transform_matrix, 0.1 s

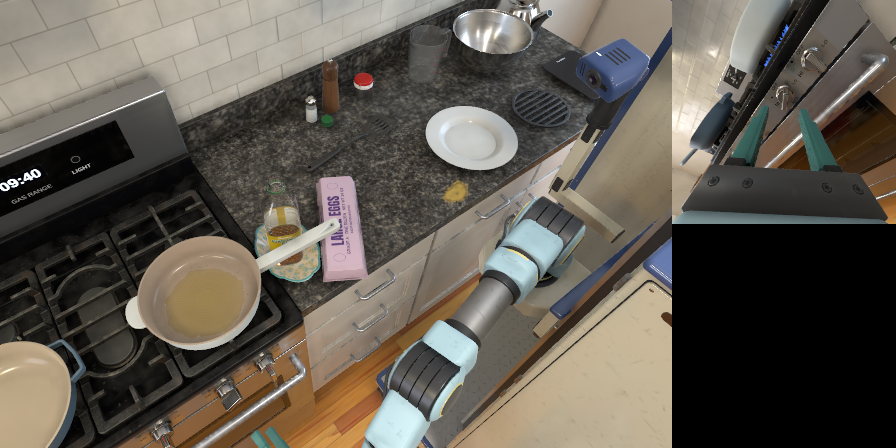R 818 -195 863, 10 -99 -5, -50 -1 -86, 44. Camera 811 48 1895, -34 -47 -82, -81 58 0
matrix: -0.858 -0.503 0.104 0.818 -0.114 -0.012 -0.993 -0.195 0.501 -0.864 -0.047 0.863; gripper: 0.044

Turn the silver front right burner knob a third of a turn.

done
